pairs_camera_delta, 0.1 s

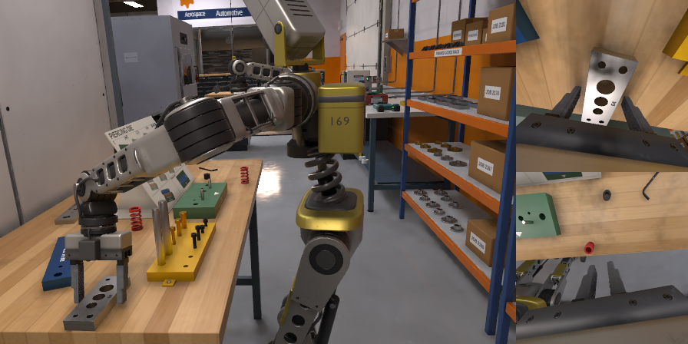R -66 -184 1507, 4 97 26, -9 -25 96, 20. L -299 236 749, 2 100 0, 99 -2 -11, 74. Base. Camera 1283, -4 -97 -25

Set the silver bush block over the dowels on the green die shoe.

R: position x=+0 y=+0 z=+0 | L: grip=-40 | base forward=+0 left=+0 turn_left=+0.0
